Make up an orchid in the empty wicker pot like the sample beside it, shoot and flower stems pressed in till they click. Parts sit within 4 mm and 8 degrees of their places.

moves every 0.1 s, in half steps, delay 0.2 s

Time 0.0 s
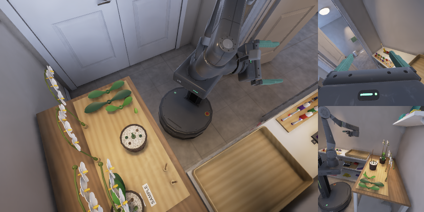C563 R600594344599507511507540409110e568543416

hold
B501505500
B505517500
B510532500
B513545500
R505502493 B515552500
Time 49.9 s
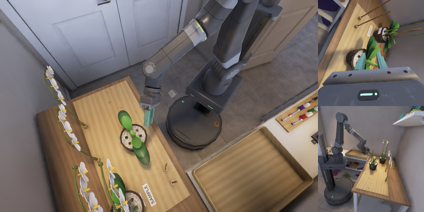C563 R493658311488567427474427437032e558549376

R540536458510444561500
R540544450510442561500
R539548446510442561500
R539548443512444562500
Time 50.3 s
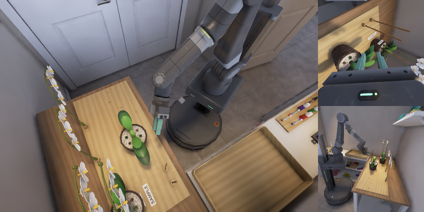C563 R502664304488567427535434434032e560549373

R539548443512444562500
R539548443512444560500
R534544450510448554500
R529538456508454548500
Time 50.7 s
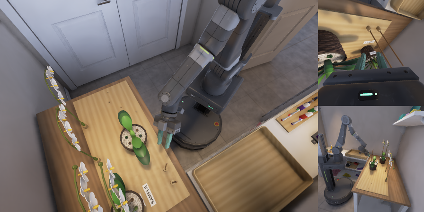C563 R511676290488568428586471458032e554554360

R522526470505468535500
R513514482505480522500
R509506493502490512500
R505502496501494507500
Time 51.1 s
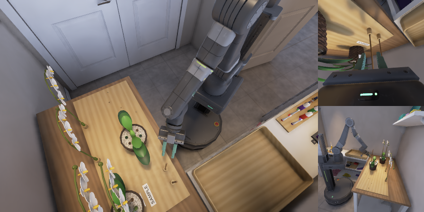C563 R515683283488568428598496479032e551557354

hold
R501500502
hold
hold
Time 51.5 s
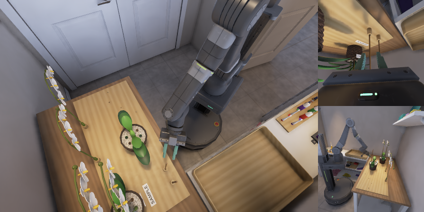C563 R516683282488568428599500483032e551557353

R501498502
hold
hold
R500498503
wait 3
R496504485500500497500
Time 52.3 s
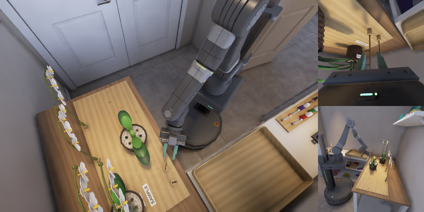C563 R516683282488568428599500483032e551557353

R489510470499500496500
R487512459499500496500
R489510458
R492506465
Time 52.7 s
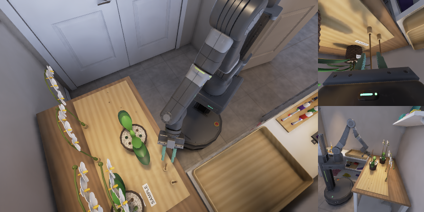C563 R514685278489568428599498483032e550559350

R496502475499502498468
R500500487
R500500497500500500500
hold
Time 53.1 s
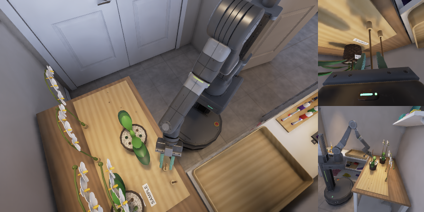C563 R512686271490568427598496482032e548562345

hold
hold
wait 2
R501488502
R501474502500500500500
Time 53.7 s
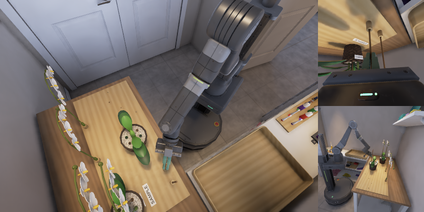C563 R512686271490568427598496483004e548562345

R501456502
R497444500
R483432495
R467426488
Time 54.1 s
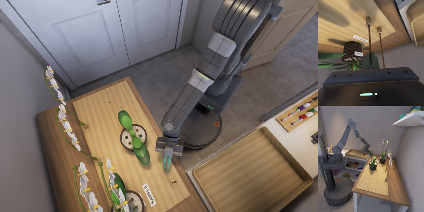C563 R512680271490568427598496483004e551560347

R448424480500500503500
R434426476501500504500
R424428482
R420434493500500503500
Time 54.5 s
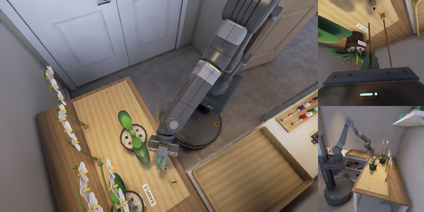C563 R504665267489568428599497483004e557555353

R418446517500500503500
R420458541
R423472564
R430486576
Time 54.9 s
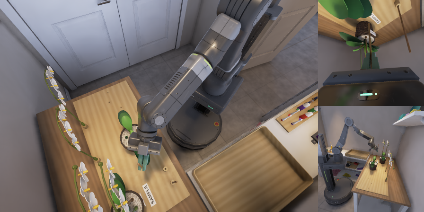C563 R486652268488569428599499483004e554555355

R442504585
R455518587
R473526578
R486528562
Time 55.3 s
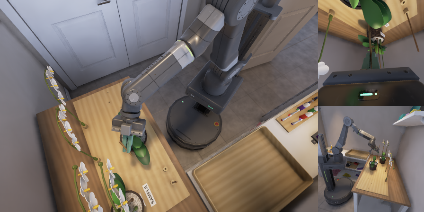C563 R472651284488568428599499483004e548556361

R497522541
R500516526
R502508512
R501504507
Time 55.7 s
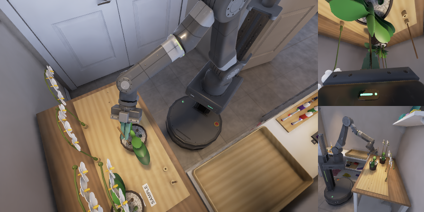C563 R469656296488568428599499483004e544556365

hold
hold
hold
hold
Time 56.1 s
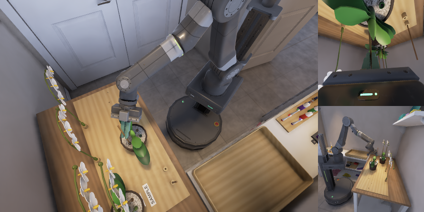C563 R469657297488568428599499483004e543556366

hold
R506498501
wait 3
R502504503498502504500
R501512504
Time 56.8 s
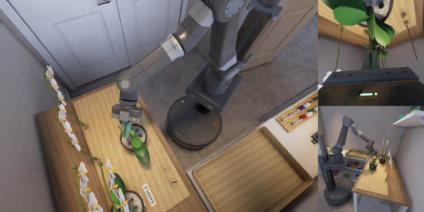C563 R469657297488568428599499483004e543556366

R501518504
R502522503
R502528503498500501500
R502532503
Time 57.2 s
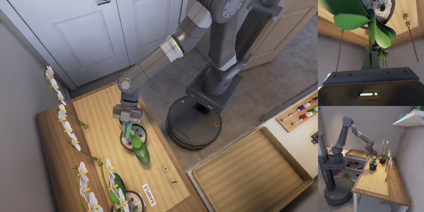C563 R469660298487568427598501482004e542557366

R502528503
R504520502
hold
hold
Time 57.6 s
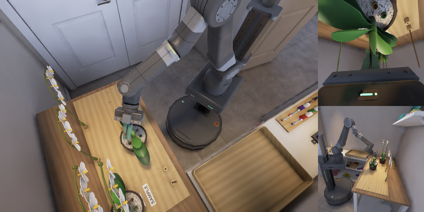C563 R469667298486567427598501482004e539559364

R501502502
hold
R501502502502500499528
hold
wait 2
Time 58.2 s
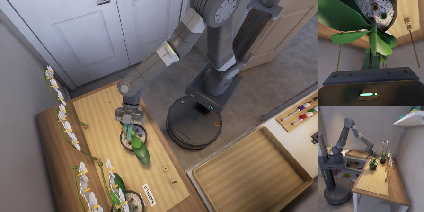C563 R469667298486567427598501482004e538559364

hold
hold
hold
hold
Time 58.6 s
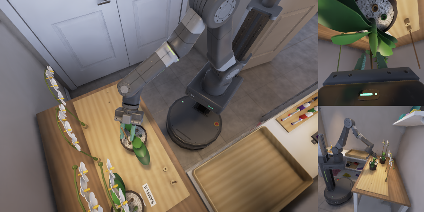C563 R469667298487567427598500482032e538560364

R505482509
R506464521
R501448533
R489444534500504500500
R456460522498510501500
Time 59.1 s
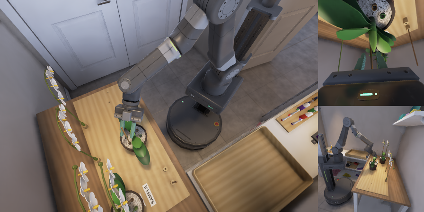C563 R469663301487567427598501482032e540558366

R421484507498514501500
R404512492497516500500
R405528484497514500500
R420548477498510501500
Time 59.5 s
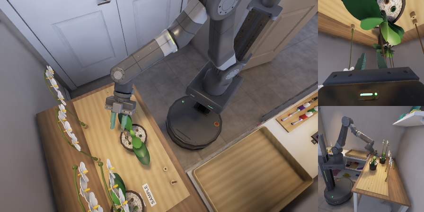C563 R457656305481567428597501475032e540557369

R432562470
R443572464
R447572463
R455566469
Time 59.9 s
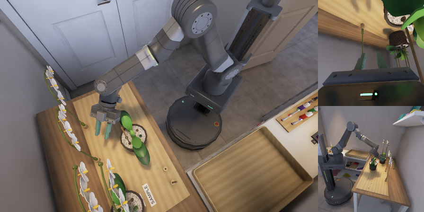C563 R439670298477566428595500470032e522571361

R464554475
R475536482
R486522488
R493510495
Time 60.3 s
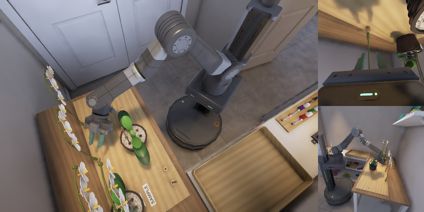C563 R431681293477566428595500470032e514580357

R498504497
hold
hold
hold
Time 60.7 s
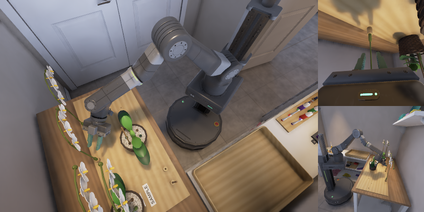C563 R429684291477566428595501470032e512584355

R497504487497502500500
R490510472496502498500
R487514462496500498500
R487508462
R491504469
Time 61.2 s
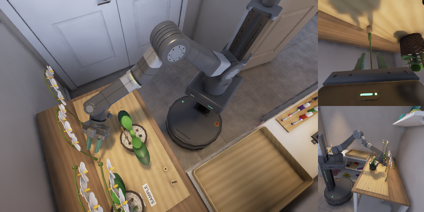C563 R427685287477565427595499469032e510586354

R494500477500500500468
R500500487
R502500496
hold
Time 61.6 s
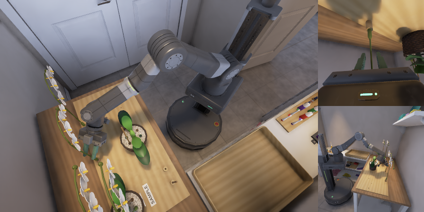C563 R425687281477564427595499469032e509591350

hold
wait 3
R503486500
R503472500
R504454502
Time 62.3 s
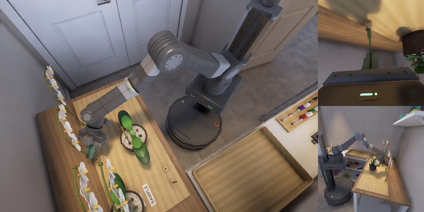C563 R425687281477564427595499469003e509591350

R505444503
R517430512
R532422521
R549418532503500500500
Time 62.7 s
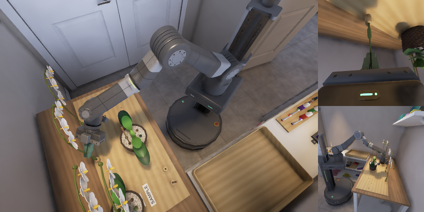C563 R425679281477564427595499469003e511587351

R562424542
R576434547503500500500
R583448549
R591470550
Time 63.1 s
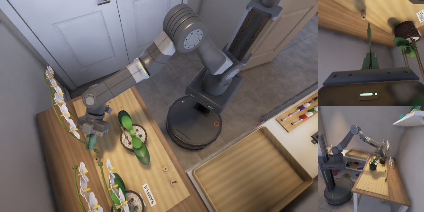C563 R434663288477565428595499469003e522573357

R594490550
R585506542
R570512533
R549512522
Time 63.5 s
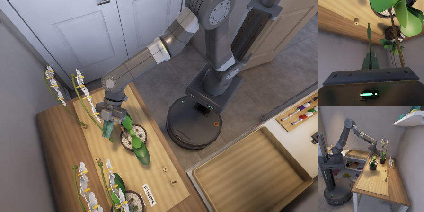C563 R452656298476565428595500468003e537560365

R530506515
R516502507
R509500505
hold
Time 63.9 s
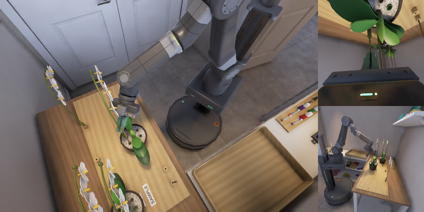C563 R463658303477565428595499469003e543556369

hold
R503498500501500502500
hold
hold
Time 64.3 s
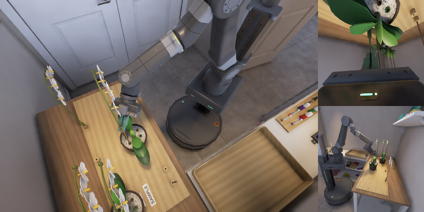C563 R464658304477566428595499469003e543556369

R501506502
R501514502
R501520502500502500500
R501524502
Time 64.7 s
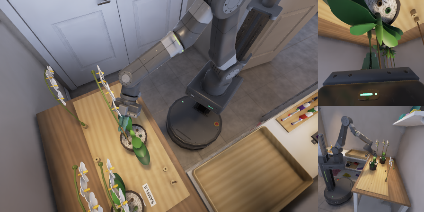C563 R464659304477566429595500469003e543556369

R503528500
R503528500
R502524499
R502520499
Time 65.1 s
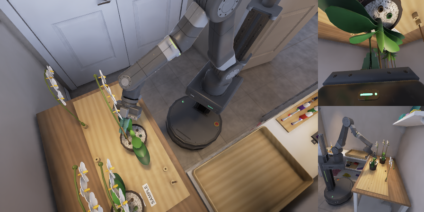C563 R464665304476566429595500468003e540557367

R502518499
R500526497
R502532496
R501536494
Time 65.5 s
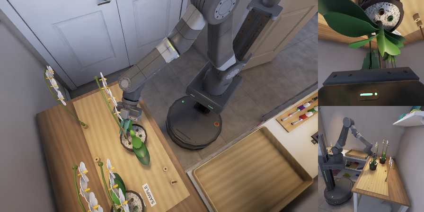C563 R464667304476566429595500468003e538559366

R501536494
hold
hold
R502518499
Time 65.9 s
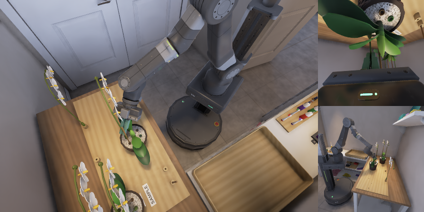C563 R464667304475564427595500468003e537559367

R504502502
R504496502
R502494503
hold
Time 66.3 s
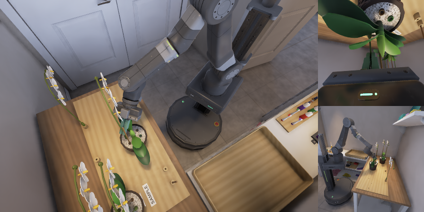C563 R464667304475564427595500468003e538559367

hold
R502494503502500499517
hold
R502492503
hold
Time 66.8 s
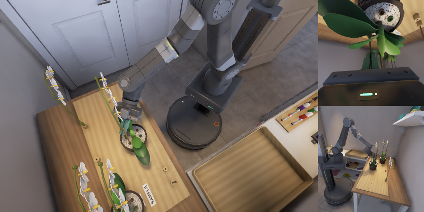C563 R464667304476565428595500468003e538559367

R504494502
hold
hold
hold
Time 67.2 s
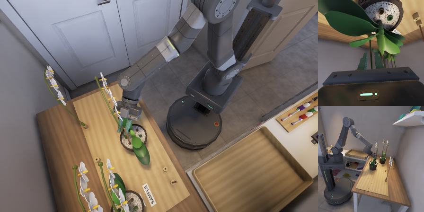C563 R464666304476565428595500468020e539558367

hold
R508488519
R513474538500500500512
R508466558
R494470569
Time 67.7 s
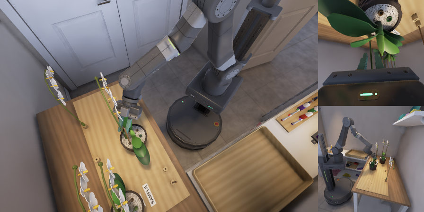C563 R464665306476566428595500468020e539558368

R461490572
R434508571
R418520568
R414522566498500501500
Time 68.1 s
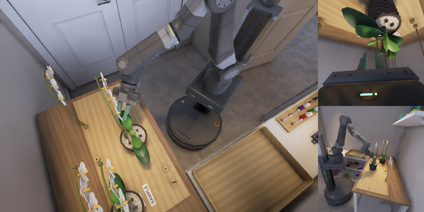C563 R460661321476565428595500468020e541555375

R412526560
R409530550
R406534537
R403538523498500501500
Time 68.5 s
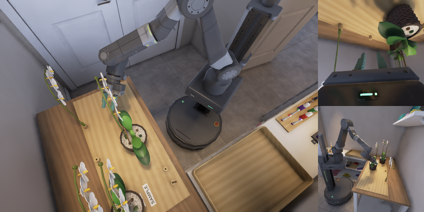C563 R441666334476565428595499469032e527563379

R403544511
R404546502
R411544494
R421538491
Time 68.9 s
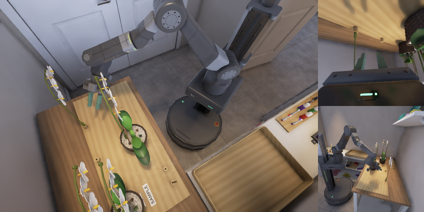C563 R420676339477565427595499469032e510577381

R444526491
R467514493
R485506497
R493504498501500502500
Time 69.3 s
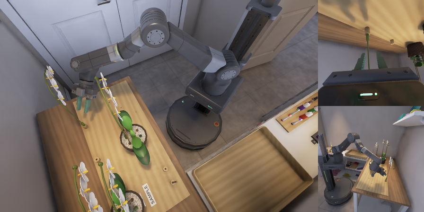C563 R404683337477565427595499469032e498593380

hold
hold
hold
R497502487497502500500
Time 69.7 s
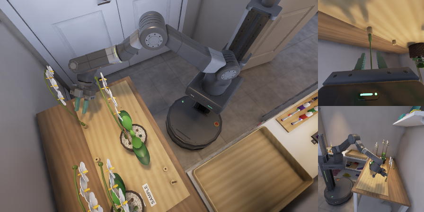C563 R403684337476565428595500469032e496595379

R492508473496502501500
R487510464496500501500
R487506464
R491502469
R497500477500500500468
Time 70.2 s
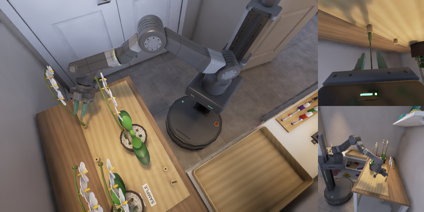C563 R400686332476563426595499468032e495598377

R500498487
R500500497
hold
hold
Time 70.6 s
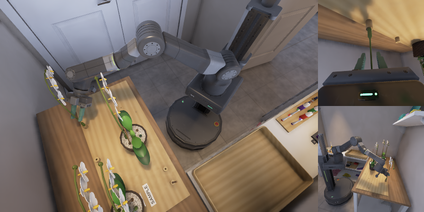C563 R399687327476563426595499469026e494601375

hold
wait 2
R503486500
R503472500
R504452502
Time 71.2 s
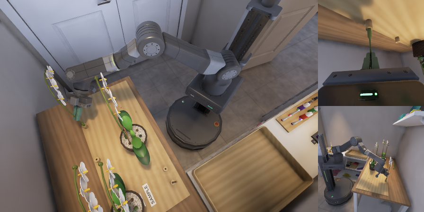C563 R399687327477563426595499469003e494601375

R507444505
R524442514500500500500
R548448525
R573462537
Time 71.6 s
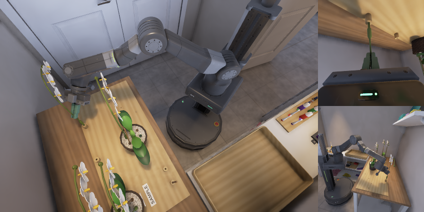C563 R399679327476563426595499469003e496597375

R589476544
R596484546
R597486551
R596488549503498500500
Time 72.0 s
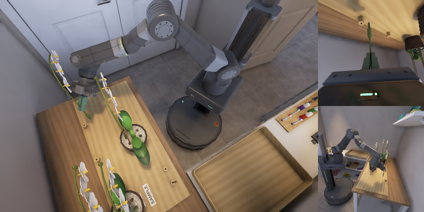C563 R412671334476563426595499468003e506582379

R597486548
R597486548
R597486548
R597486545
